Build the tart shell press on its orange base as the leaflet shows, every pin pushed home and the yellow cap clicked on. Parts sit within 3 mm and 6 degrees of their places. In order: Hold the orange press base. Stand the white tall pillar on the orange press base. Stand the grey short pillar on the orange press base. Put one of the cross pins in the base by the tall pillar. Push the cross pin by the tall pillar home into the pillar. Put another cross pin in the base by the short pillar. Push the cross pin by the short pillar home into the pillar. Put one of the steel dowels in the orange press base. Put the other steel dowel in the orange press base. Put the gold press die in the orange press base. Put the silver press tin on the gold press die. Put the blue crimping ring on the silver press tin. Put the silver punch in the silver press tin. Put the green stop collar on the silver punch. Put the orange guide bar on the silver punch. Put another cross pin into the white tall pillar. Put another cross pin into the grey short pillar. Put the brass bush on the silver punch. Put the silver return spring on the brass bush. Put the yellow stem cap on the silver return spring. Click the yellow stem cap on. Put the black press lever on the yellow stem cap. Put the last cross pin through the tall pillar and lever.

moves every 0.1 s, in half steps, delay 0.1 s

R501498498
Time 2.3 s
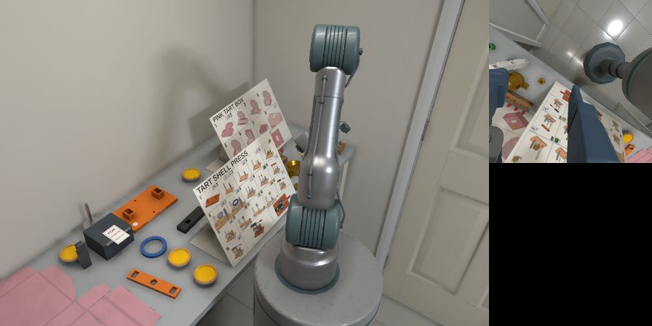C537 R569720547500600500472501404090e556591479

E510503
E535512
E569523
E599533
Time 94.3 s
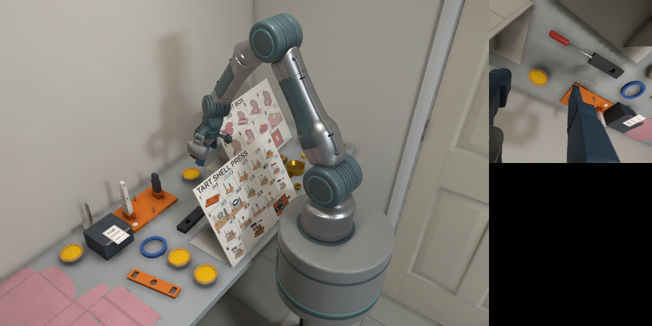C537 R466731563472596506466497406088e526598516

R594460563500494500500
R594464566500488500500
R593468567501484502500
R593474569501478502500
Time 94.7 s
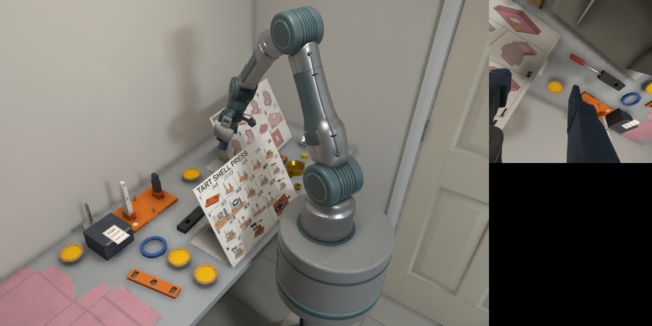C537 R486724577471596505473496404088e539594518

R596482568501474502500
R598496565502472500500
R601508561503470495500
R603526552505470491500
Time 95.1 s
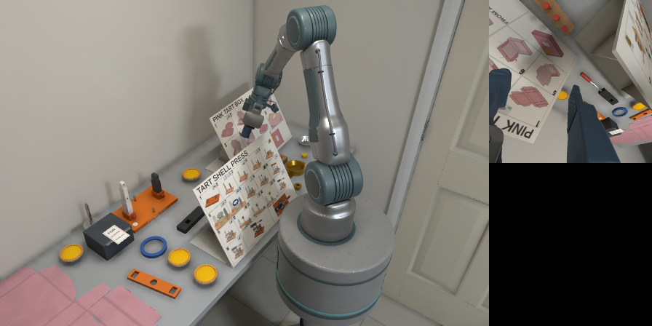C537 R507721591469595499492496400088e549595525

R603542540505472490500
R600558528506474486500
R599568517507478484500
R596576508508482483500
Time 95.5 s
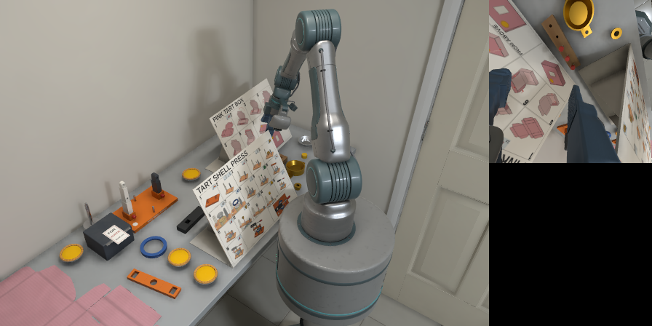C537 R531733600478598497514500401088e556602538

R593580501507484481500
R588584497506484479500
R585586495504486478500
R578582492505490481500
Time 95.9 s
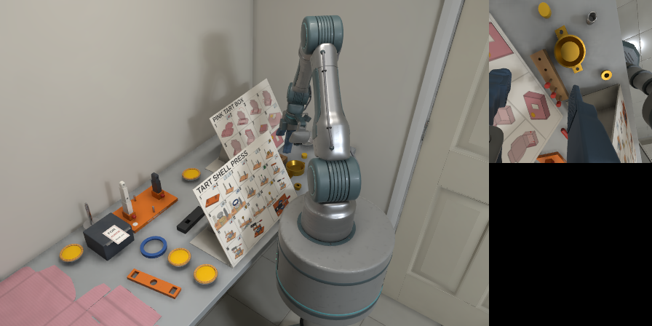C537 R548749600490599498525501403088e559607545

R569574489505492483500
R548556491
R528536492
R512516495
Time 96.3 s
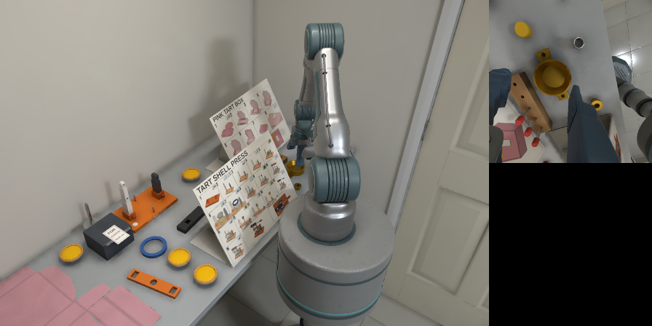C537 R561764599499600500530500404088e563616554

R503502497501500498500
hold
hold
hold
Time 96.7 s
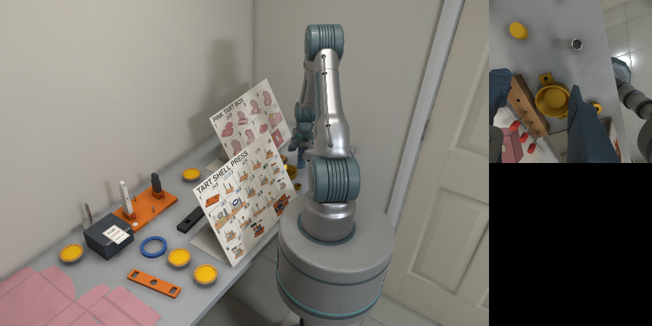C537 R561764599500600500530500405088e563616555

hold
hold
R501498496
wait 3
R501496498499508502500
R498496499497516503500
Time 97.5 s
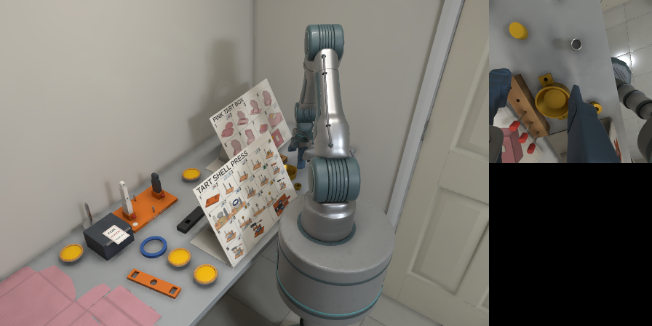C537 R561765599500600500530500404088e563616555

R496492501495530505500
R493488504492544506500
R489482506491554507500
R487480509489558507500
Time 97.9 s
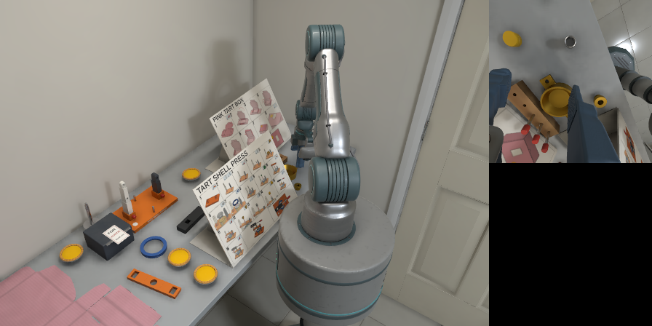C537 R560763600496600497508497400088e564617555

R484480511488560506500
R485482510486560504500
R486484510488560501500
R487486510489560500500
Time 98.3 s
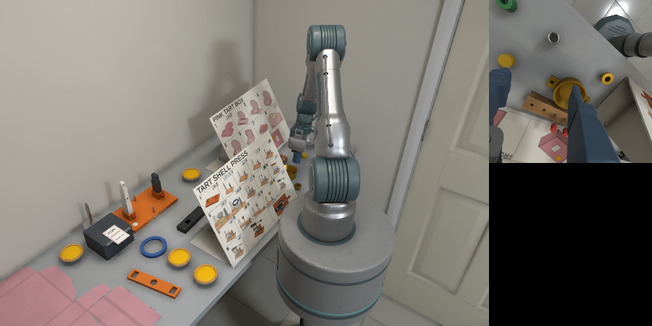C537 R556759603489599490459487410088e565617555

R488488507487560498500
R489490508488560496500
R491494508490560495500
R490496508491560495500
